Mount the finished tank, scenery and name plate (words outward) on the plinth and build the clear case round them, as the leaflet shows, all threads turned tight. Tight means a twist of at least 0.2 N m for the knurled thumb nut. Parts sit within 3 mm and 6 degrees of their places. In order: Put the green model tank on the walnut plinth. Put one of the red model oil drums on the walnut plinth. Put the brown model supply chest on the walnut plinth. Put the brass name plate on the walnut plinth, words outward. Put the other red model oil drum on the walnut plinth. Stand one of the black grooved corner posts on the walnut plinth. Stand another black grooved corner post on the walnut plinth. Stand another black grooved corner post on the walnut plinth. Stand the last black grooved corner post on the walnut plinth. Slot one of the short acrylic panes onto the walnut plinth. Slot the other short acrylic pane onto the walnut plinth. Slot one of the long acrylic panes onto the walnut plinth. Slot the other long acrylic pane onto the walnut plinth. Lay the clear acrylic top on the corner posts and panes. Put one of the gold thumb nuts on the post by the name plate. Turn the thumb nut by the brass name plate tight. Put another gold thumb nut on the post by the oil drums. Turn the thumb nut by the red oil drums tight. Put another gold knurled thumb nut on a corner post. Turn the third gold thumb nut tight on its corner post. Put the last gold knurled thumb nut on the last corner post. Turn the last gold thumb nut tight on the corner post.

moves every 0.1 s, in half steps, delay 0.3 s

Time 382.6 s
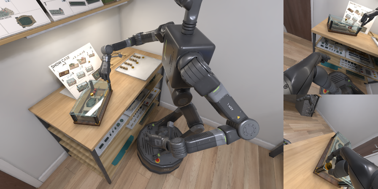C544 R436672457498600497489497401005t504532625i527558625m507545569r490541563l479541556e493624534 L521690357513566574598479502096t515512623i521394624m504394625r487393622l472396602e613639337

Rt512516495i496486495
hold
Rt504500500i497501500
Rt502497500i499503500
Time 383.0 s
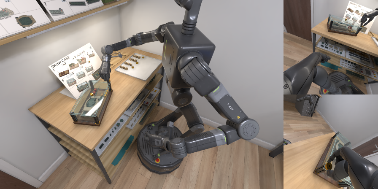C544 R436672457498600497490497401010t510528624i520562625m507545569r490541563l479541556e493624534 L521690357513566574598479502096t515512623i521394624m504394625r487393622l472396602e613639337

Rt501496500i499504500
Rt497497499i502503499
Rt491500500i509500500
Rt485504500i514496500
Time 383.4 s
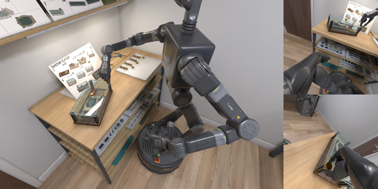C544 R436672457498600497490497401014t516526625i515565626m507545569r490541563l479541556e493624534 L521690357513566574598479502096t515512623i521394624m504394625r487393622l472396602e613639337

Rt485508500i514493500
Rt492509499i507492499
Rt503512499i499489498
Rt511514498i493486496
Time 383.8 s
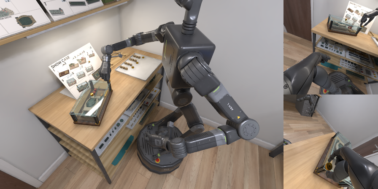C544 R436672457498600497489497401016t508525625i524566626m507545569r490541563l479541556e493624534 L522690357513566574598479502096t515512623i521394624m504394625r487393622l472396602e613639337

Rt512514498i492486495
Rt513509499i493490496
hold
Rt513509498i493490496
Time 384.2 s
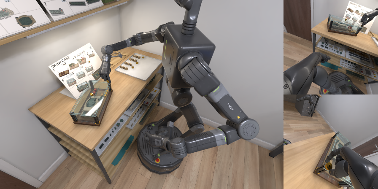C544 R436672457498600497489497401001t501534624i529556625m507545569r490541563l479541556e493624535 L522690357513566574598479502096t515512623i521394624m504394625r487393622l472396602e613639337

Rt513511497i494489495
Rt514513496i494488495
Rt513515495i495487494
Rt512516495i495486495
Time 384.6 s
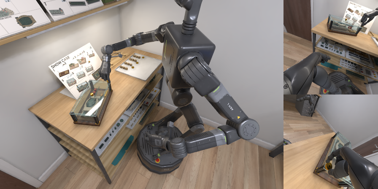C544 R436672457498600497489497401005t504531625i526559625m507545569r490541563l479541556e493624534 L522690357513566574598479502096t515512623i521394624m504394625r487393622l472396602e613639337

hold
Rt508517495
Rt503498500i499502500
Rt502495499i499505499
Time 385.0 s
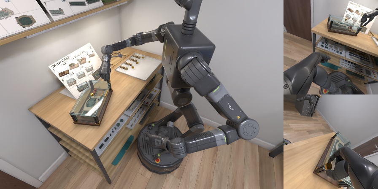C544 R436672457498600497490497401011t513528625i517563626m507545569r490541563l479541556e493624534 L521690357513566574598479502096t515512623i521394624m504394625r487393622l472396602e613639337

Rt499496499i500504499
Rt493498500i506502500
Rt486503500i512498500
Rt484507500i515494500
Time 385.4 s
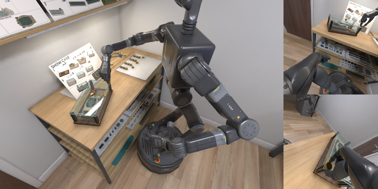C544 R436672457498600497490497401014t517526625i515565626m507545569r490541563l479541556e493624534 L521690357513566574598479502096t515512623i521394624m504394625r487393622l472396602e613639337

Rt489509500i510492500
Rt499510500i502490499
Rt508513499i494487497
Rt512514498i492485495
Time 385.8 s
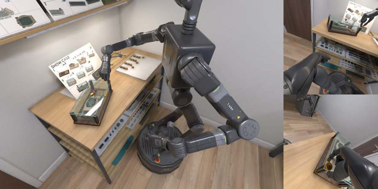C544 R436672457498600497489497401013t504526624i527565625m507545569r490541563l479541556e493624534 L522690357513566574598479502096t515512623i521394624m504394625r487393622l472396602e613639337

Rt513509499i493489497
Rt513509499i494490496
Rt514509498
Rt513511497i494489495
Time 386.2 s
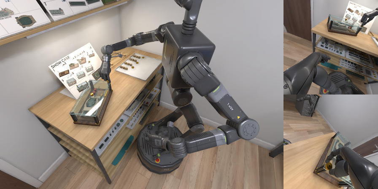C544 R436672457498600497489497401002t501534624i529557625m507545569r490541563l479541556e493624534 L522690357513566574598479502096t515512623i521394624m504394625r487393622l472396602e613639337

Rt514512496i494488495
Rt513514495i493488494
Rt512515495
Rt511517495i496485495
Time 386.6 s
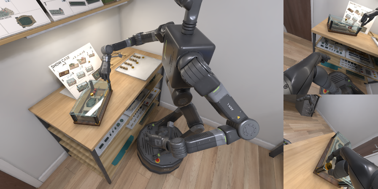C544 R436672457498600497489497401006t505531625i526559626m507545569r490541563l479541556e493624534 L521690357513566574598479502096t515512623i521394624m504394625r487393622l472396602e613639337

Ri499485495
Rt504500500i498501500
Rt502496500i499504500
Rt501496499i499504499
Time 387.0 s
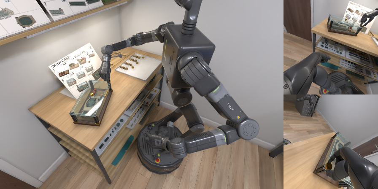C544 R436672457498600497490497401011t514528625i516563626m507545569r490541563l479541556e493624534 L521690357513566574598479502096t515512623i521394624m504394625r487393622l472396602e613639337

Rt496497499i503503499
Rt489501500i510500500
R498500500t484505500i514495500
Rt486508500i514493500
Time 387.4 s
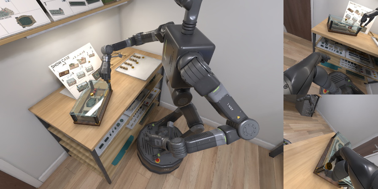C544 R436672457498600497490497401016t517525625i515566625m507545569r490541563l479541556e493624534 L521690357513566574598479502096t515512623i521394624m504394625r487393622l472396602e613639337

Rt495509500i506491500
Rt504512499i497488498
Rt511515498i492485496
Rt514510499i493489496
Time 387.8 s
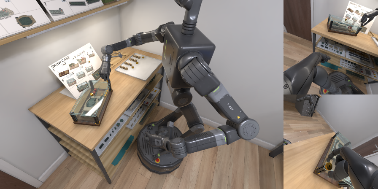C544 R436672457498600497489497401011t501528625i529563625m507545569r490541563l479541556e493624534 L522690357513566574598479502096t515512623i521394624m504394625r487393622l472396602e613639337

hold
Rt513509498i493490495
Rt513511497
Rt513512496i493489494
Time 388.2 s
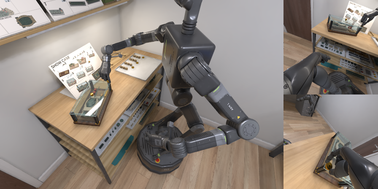C544 R436672457498600497489497401002t502534624i529557625m507545569r490541563l479541556e493624534 L522690357513566574598479502096t515512623i521394624m504394625r487393622l472396602e613639337

Rt513514496i494488495
Rt513515495i494487495
Ri495486495
Rt510517495
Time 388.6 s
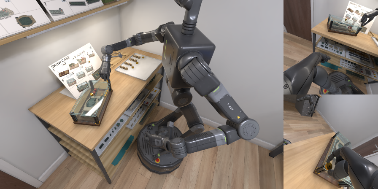C544 R436672457498600497490497401007t506530625i525560625m507545569r490541563l479541556e493624534 L522690357513566574598479502096t515512623i521394624m504394625r487393622l472396602e613639337

Rt504500500i498500500
Rt502498499i499503500
Rt501496500i499505500
Rt498497499i501503499
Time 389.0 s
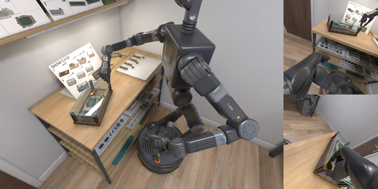C544 R436672457498600497490497401011t515528625i515563626m507545569r490541563l479541556e493624534 L521690357513566574598479502096t515512623i521394624m504394625r487393622l472396602e613639337

Rt492499500i508501500
Rt486504500i514497500
Rt485507500i515493500
Rt490509500i508492500
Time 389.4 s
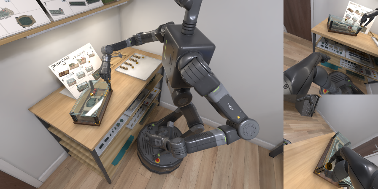C544 R436672457498600497490497401017t516524624i515567625m507545569r490541563l479541556e493624534 L522690357513566574598479502096t515512623i521394624m504394625r487393622l472396602e613639337

Rt500511499i499490498
Rt509514498i493486496
Rt512514498i492485495
Rt513509499i494489496
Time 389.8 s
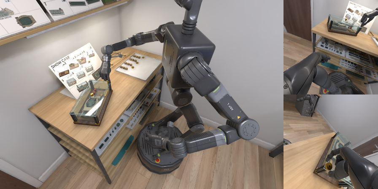C544 R436672457498600497489497401009t500529625i531561626m507545569r490541563l479541556e493624534 L522690357513566574598479502096t515512623i521394624m504394625r487393622l472396602e613639337

Rt513509499
Rt513509498i494490495
Rt513511497i493489495
Rt514512496
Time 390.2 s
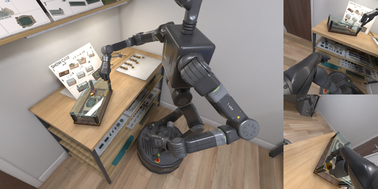C544 R436672457498600497489497401002t502534624i528557625m507545569r490541563l479541556e493624534 L522690357513566574598479502096t515512623i521394624m504394625r487393622l472396602e613639337

Ri494487495
Rt513515495i495486495
hold
Rt510517495
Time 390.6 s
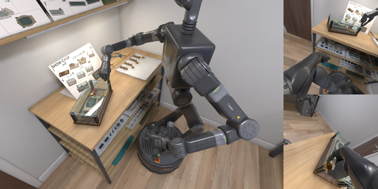C544 R436672457498600497490497401008t507529625i523561626m507545569r490541563l479541556e493624534 L521690357513566574598479502096t515512623i521394624m504394625r487393622l472396602e613639337

Rt503499500i498502500
Rt502496500i498505500
Rt500496499
R500500500t495498499i505503499
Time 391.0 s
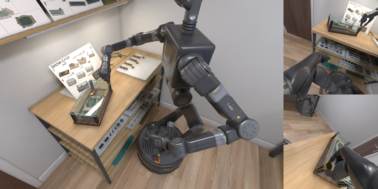C544 R435672457498600497490497401011t516527625i516563626m507545569r490541563l479541556e493624534 L521690357513566574598479502096t515512623i521394624m504394625r487393622l472396602e613639337

Rt488502500i512499500
Rt484506500i515494500
Rt487508500i511492500
Rt496510500i503491499
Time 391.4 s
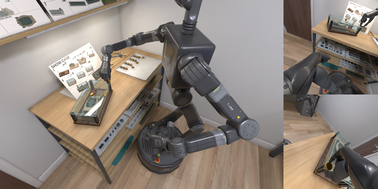C544 R436672457498600497489497401017t515524624i516567626m507545569r490541563l479541556e493624534 L522690357513566574598479502096t515512623i521394624m504394625r487393622l472396602e613639337

Rt506513499i496488497
Rt512515498i492485495
Rt514509499i494489496
Rt513509499i494490496
